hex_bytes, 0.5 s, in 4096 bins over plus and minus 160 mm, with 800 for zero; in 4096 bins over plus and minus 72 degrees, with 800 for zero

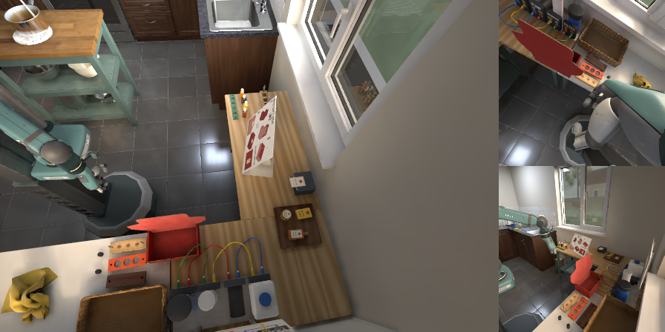R -541 907 381, 14 83 54, 1 55 -84, 24, tips 16 20 107, 17 74 107, 6 43 74. Base. Camera 2037, 6 89 44, 100 -6 0

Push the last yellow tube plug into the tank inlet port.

89AD92659797888842BEC800800800800800800800800800800800800
